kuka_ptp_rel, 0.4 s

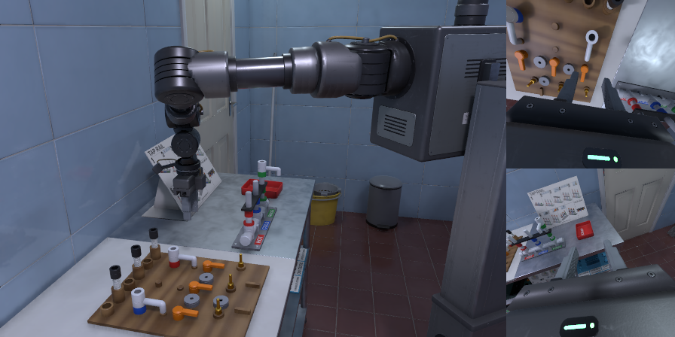R joints 80 54 -123 105 20 -7 -104, 604 -215 294, 66 67 -35, 71 -70 0, 48. L joints 94 76 -124 97 -60 -2 -15, 387 573 190, 1 -1 -100, 82 -57 1, 44. Torso joints 934. Camera -646 788 682, 88 -35 -33, -37 -93 -1

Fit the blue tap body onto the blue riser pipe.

L: PTP_REL {A1 -8.07, A2 6.39, A3 -2.66, A4 -10.03, A5 10.63, A6 4.24, A7 -14.60}
